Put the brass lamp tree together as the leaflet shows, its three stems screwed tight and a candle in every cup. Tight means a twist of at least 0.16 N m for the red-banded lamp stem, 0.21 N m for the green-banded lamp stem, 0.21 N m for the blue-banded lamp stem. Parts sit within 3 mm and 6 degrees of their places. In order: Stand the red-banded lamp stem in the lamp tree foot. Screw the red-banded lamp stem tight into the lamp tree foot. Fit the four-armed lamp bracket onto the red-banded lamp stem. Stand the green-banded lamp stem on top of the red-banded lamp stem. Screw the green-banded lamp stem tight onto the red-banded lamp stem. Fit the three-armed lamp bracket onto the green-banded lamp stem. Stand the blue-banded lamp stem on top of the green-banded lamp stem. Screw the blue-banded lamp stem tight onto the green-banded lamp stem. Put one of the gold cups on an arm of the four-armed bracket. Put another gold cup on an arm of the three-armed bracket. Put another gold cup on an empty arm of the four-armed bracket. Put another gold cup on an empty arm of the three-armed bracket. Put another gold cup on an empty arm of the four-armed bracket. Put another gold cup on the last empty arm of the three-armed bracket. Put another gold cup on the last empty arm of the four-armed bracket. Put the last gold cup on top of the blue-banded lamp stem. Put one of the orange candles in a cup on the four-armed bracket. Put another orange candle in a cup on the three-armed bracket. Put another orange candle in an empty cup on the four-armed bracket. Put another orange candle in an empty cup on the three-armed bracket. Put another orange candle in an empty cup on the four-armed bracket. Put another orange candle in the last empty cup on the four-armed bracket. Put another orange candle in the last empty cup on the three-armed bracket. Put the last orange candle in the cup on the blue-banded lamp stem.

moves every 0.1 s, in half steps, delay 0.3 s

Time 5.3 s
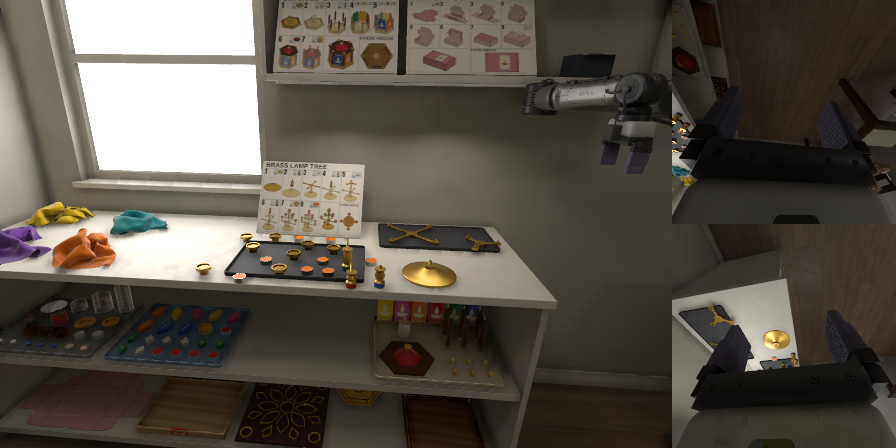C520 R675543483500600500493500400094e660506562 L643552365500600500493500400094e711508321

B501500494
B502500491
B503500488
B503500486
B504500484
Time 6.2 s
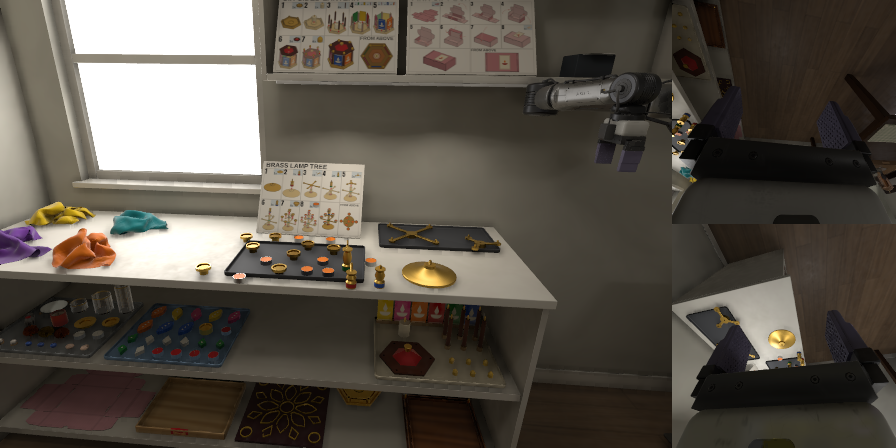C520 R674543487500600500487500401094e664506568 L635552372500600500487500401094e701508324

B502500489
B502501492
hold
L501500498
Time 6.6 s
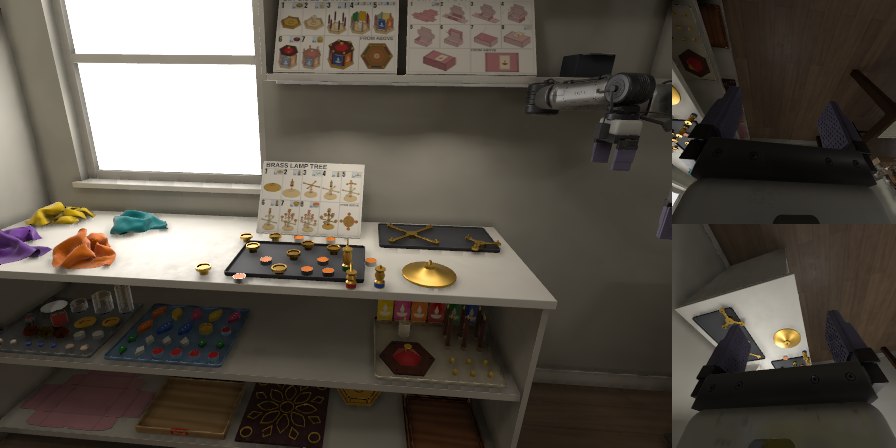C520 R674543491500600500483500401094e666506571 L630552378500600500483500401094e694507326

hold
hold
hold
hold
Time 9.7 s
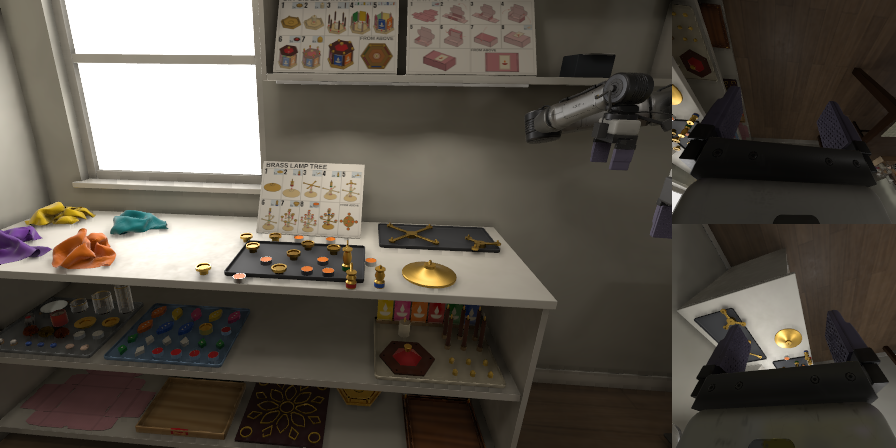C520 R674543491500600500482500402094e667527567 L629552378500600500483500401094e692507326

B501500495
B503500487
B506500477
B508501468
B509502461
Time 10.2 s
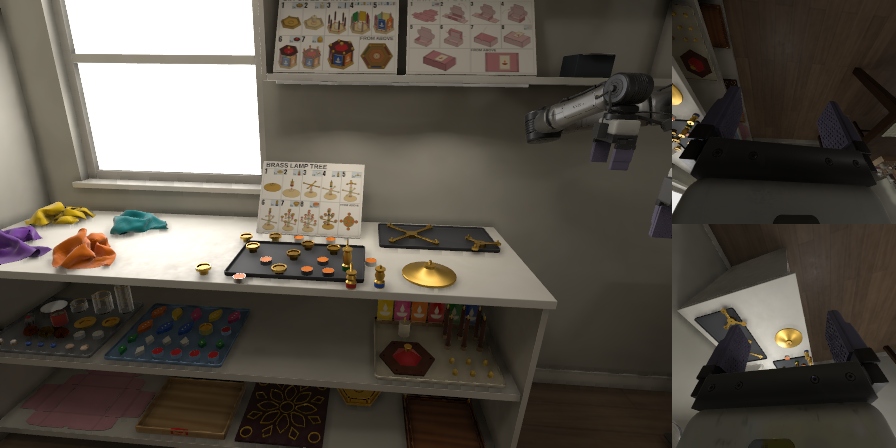C520 R674543492500600500481500402094e668527568 L627552380500600500481500402094e690507327

B511502454
B513502446
B516503439
B517505434
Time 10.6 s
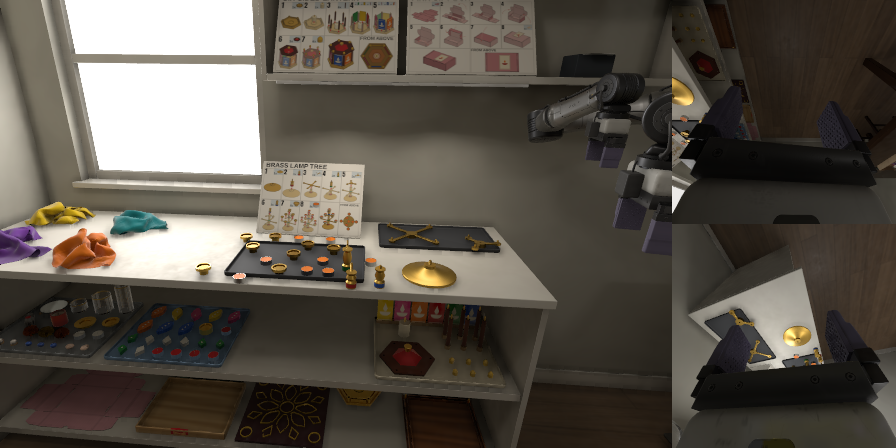C520 R673543499500600500472500404094e676527577 L616552391500600500472500404094e670507335

B518506429
B519507425
B520509421
B521511418
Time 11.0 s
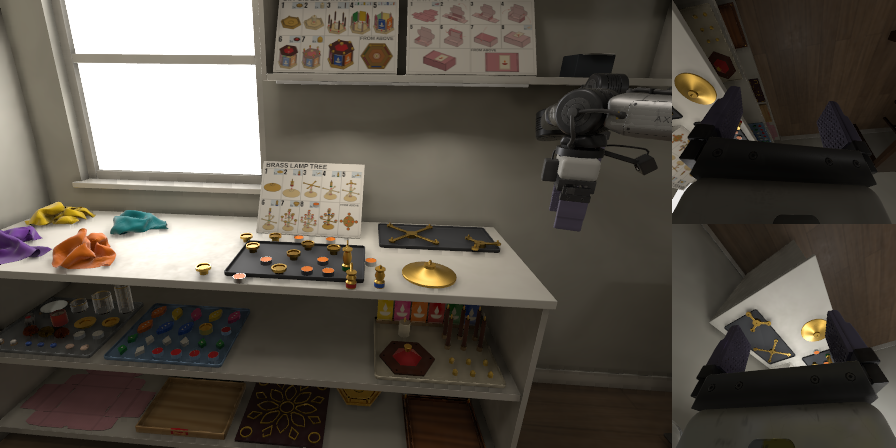C520 R673543513500600500455500411094e691527589 L597552417500600500455500411094e639507352

B521512417
B520513416
B519515416
B518516417
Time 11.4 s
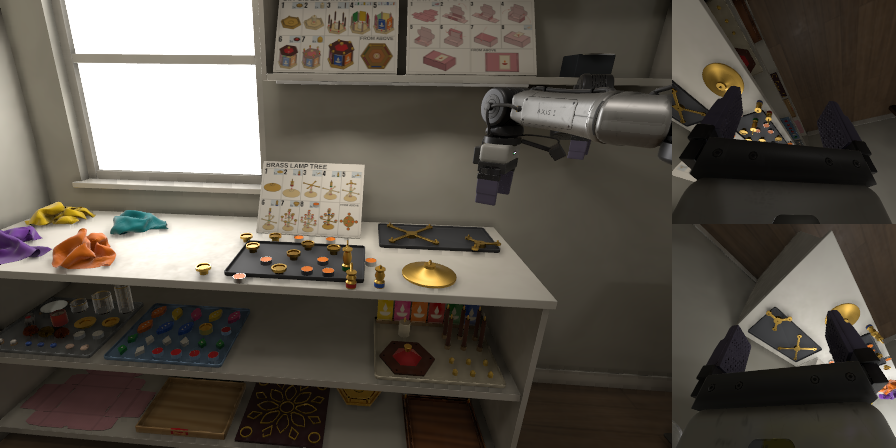C520 R676543530500600500433500426094e711527597 L578552458500600500433500426094e604507380

B516516419
B514516422
B513516426
B511516430
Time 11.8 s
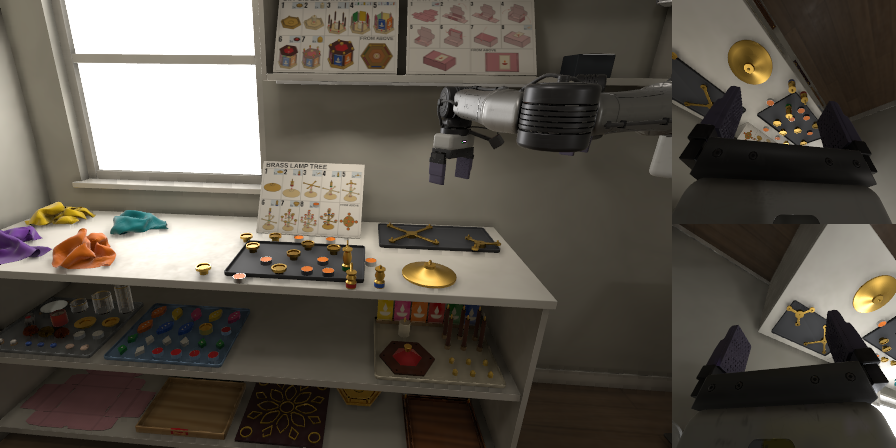C520 R682543541500600500417500445094e732527598 L569552496500600500417500445094e575507414

B509515435
B507514442
B506512449
B505510456
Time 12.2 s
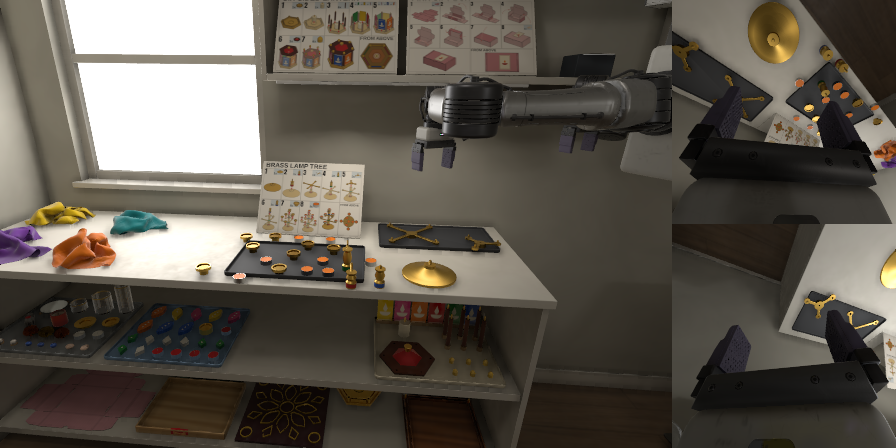C520 R688543547500600500408500461094e750527593 L569552524500600500408500461094e558507446

B503508464
B502507472
B502505480
B501503489
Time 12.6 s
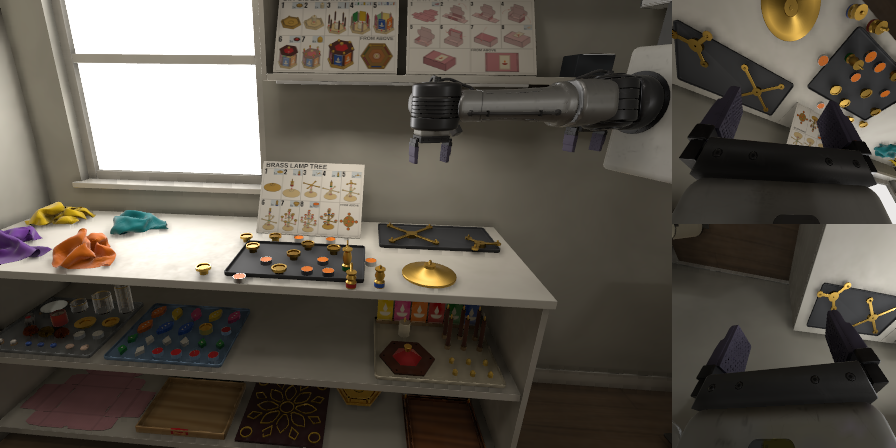C520 R694543550500600500403500475094e761527587 L573552544500600500403500475094e551507467

hold
hold
hold
hold
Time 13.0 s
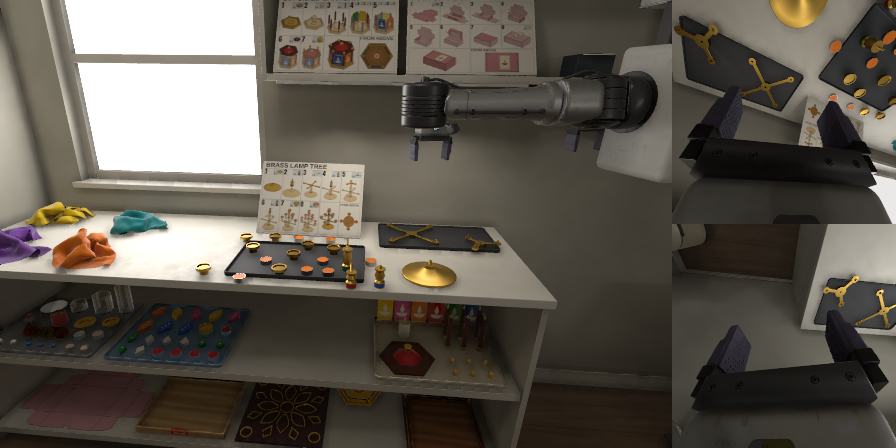C520 R696543551500600500402500480094e764527585 L575552551500600500402500480094e550507473

hold
R510514520e531480502 L484518484500492500460
R522530543e565466501 L464536469500480500460
R535544566e590456496 L448556453500468500460
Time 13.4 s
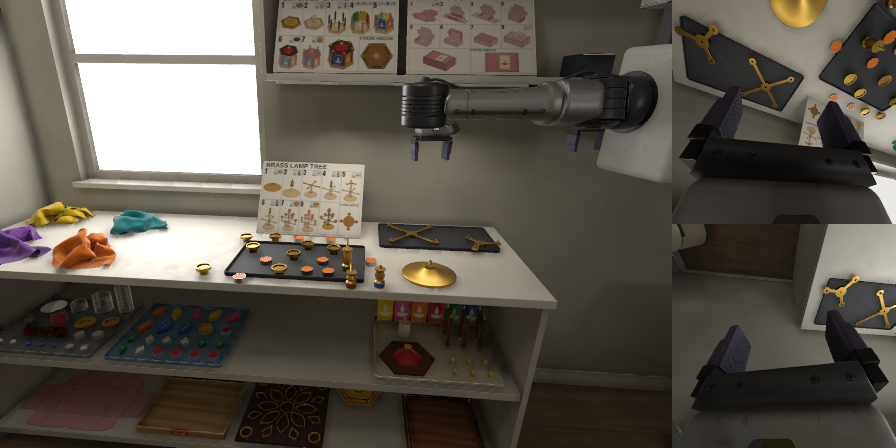C520 R696543551500600500402500480094e764527585 L575552550500600500402500480094e550507473

R540550583e594468489 L435566447500458500500
R545552593e584490482 L429574441500448500500
R547548592500502500500 L427572440500442500467
R549548592 L427572442500440500500
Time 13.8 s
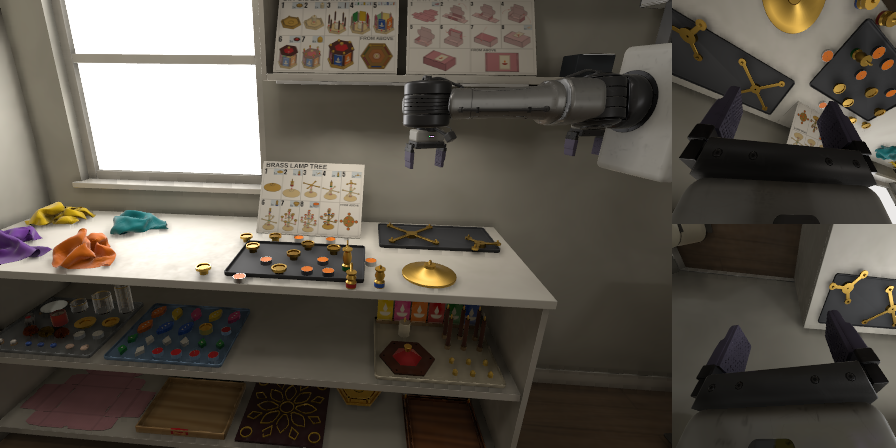C520 R702552564500600500402500480094e780520584 L564563542500600500409500459085e550506462

R548546590 L427574442500438500500
R541538575 L430576439499436502500
R530526554 L433574436499436502500
R518514529 L434574434502436501500
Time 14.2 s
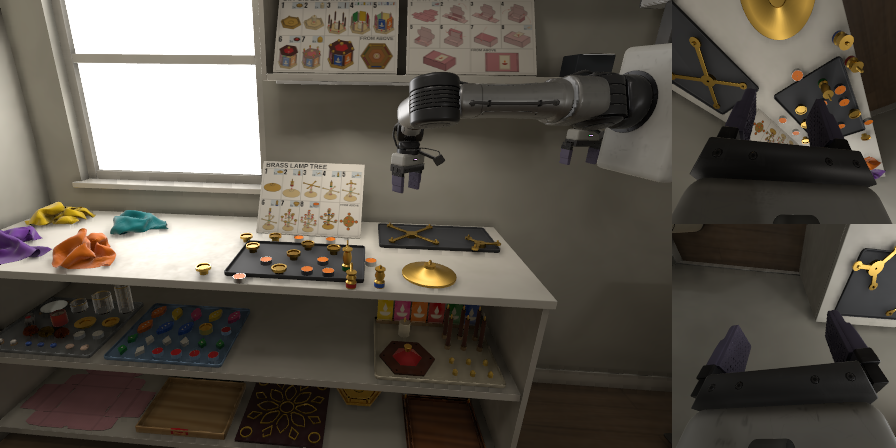C520 R713562583500600499402500481094e794522579 L549579529501600500435500424052e551504453

L435574436502438501500
L432576439499442502500
L430578445499446502500
L429578453500452500500
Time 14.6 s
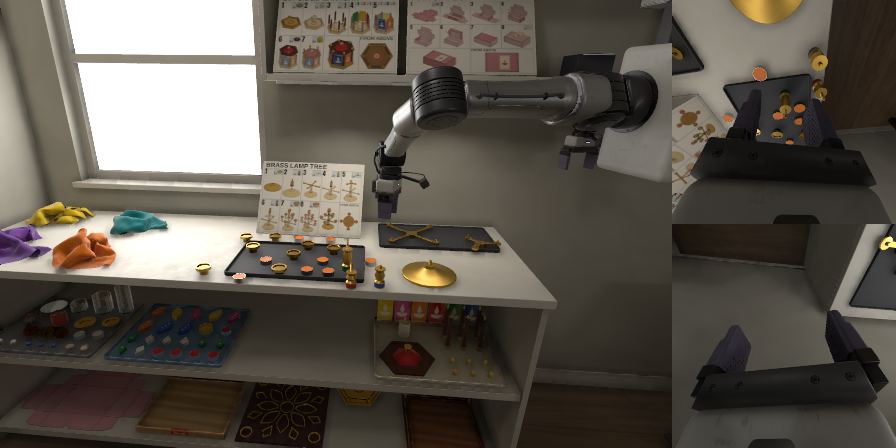C520 R717566591500600500402500481094e798523577 L534595515500600500477500403052e552504450

L427576459500458500500
L439562469500474500500
L454548479499488502500
L474526489
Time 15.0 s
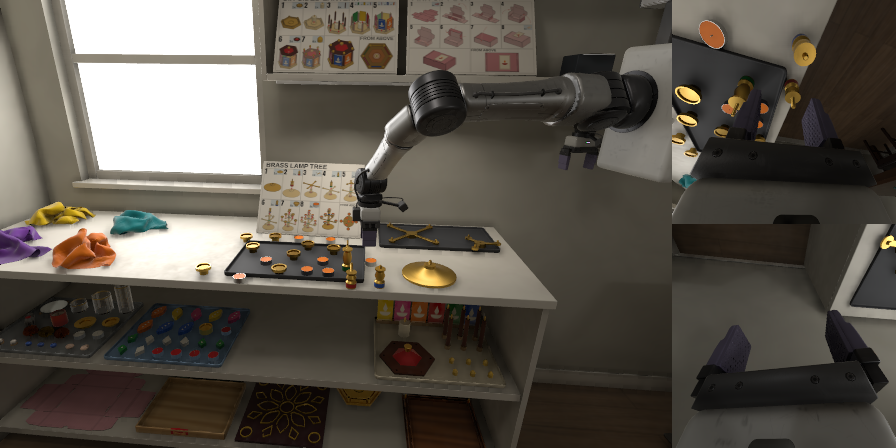C520 R717566590500600500402500481094e798523577 L521610506500600500510500400052e551509456

hold
hold
hold
L503510499
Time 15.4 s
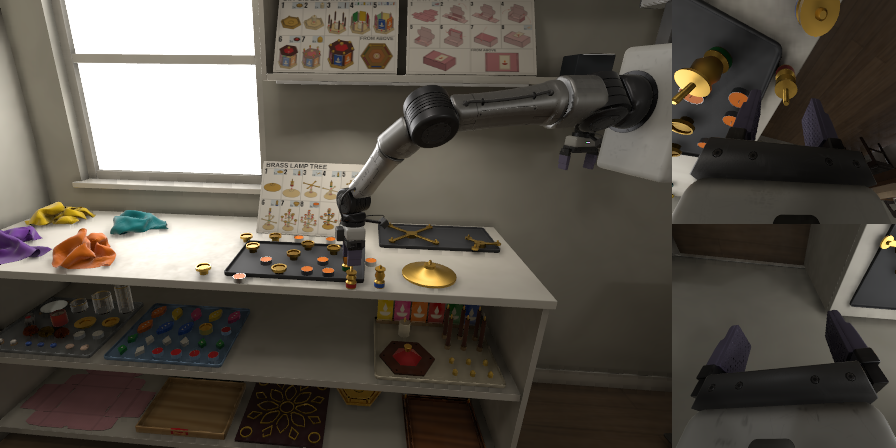C520 R717566591500600500402500481094e797523577 L513618502500600499519500402052e551513460

L503524497
L505538497503500499500
L503546499
L501548498500500500500
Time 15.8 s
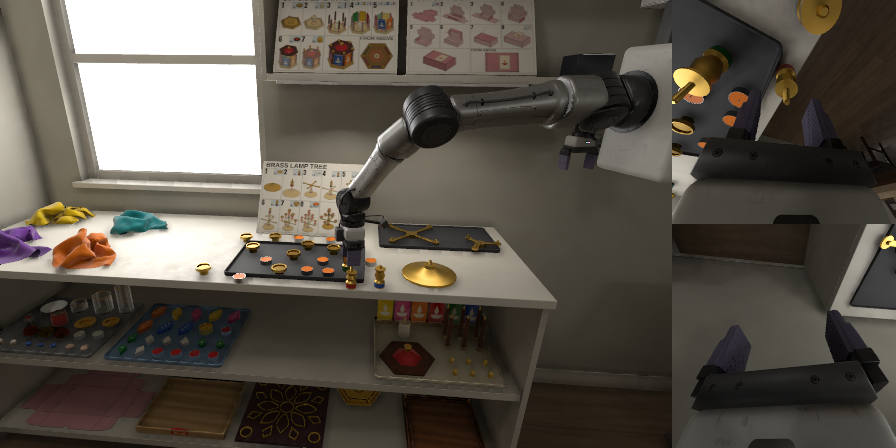C520 R717566590500600500402500481094e797523577 L513620501500600499519500402052e551514461

L501546498
L503536499
L500524500
hold
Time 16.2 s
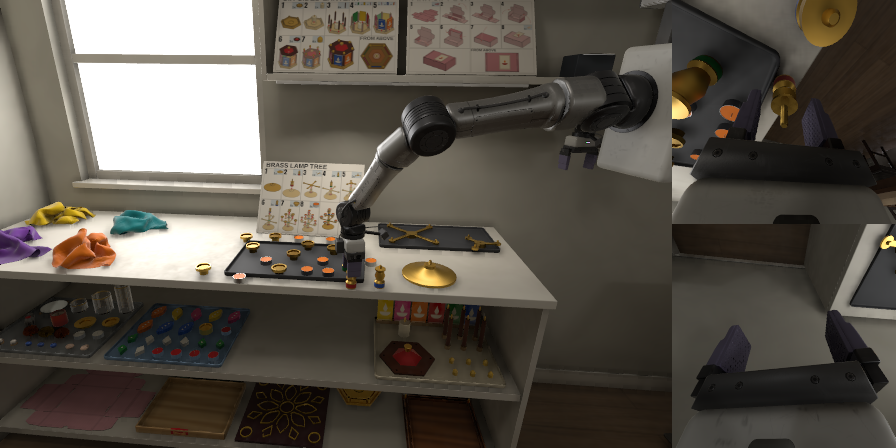C520 R717566591500600500402500481094e797523577 L513629501500600500519500402052e551521466

L500502500
hold
hold
L500500500500500500468
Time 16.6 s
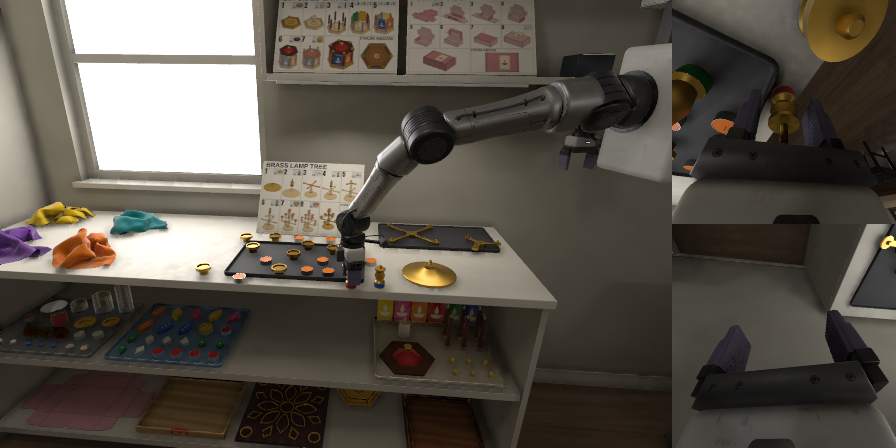C520 R717566591500600500402500481094e797523577 L513633501500600500519500402052e552523468

hold
hold
hold
hold
hold
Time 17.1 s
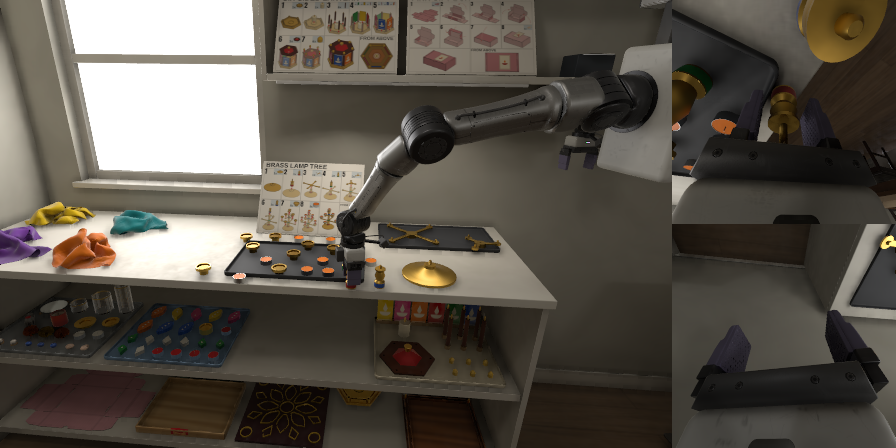C520 R717566591500600500402500481094e797523577 L513633501500600500519500402039e552523468

L500498500
L500482500
L501464503
L508444509
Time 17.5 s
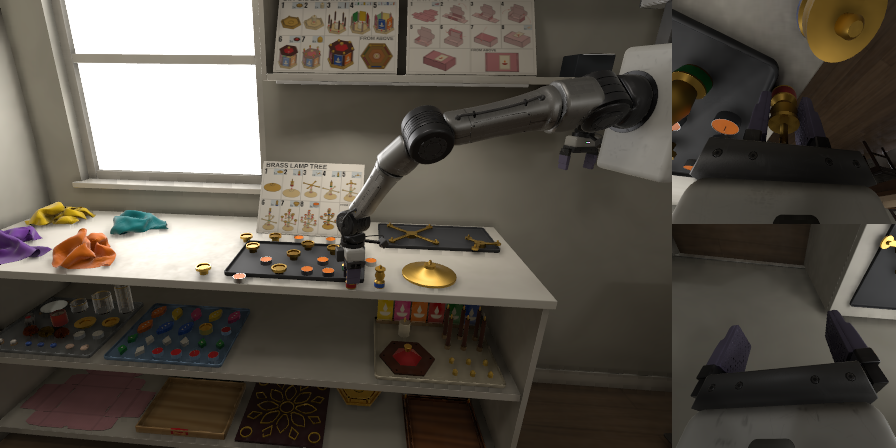C520 R717566591500600500402500481094e797523577 L513633501500600500519500402031e552523468

L523432520
L544428533
L563432546
L580448550
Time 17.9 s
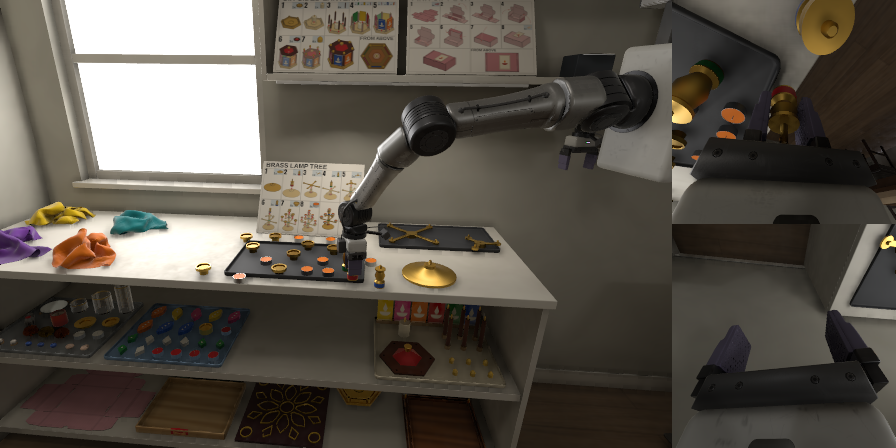C520 R717566590500600500402500481094e797523577 L517621504500600500519500402031e551515462

L592466545
L604486535
L611502527
L613508521
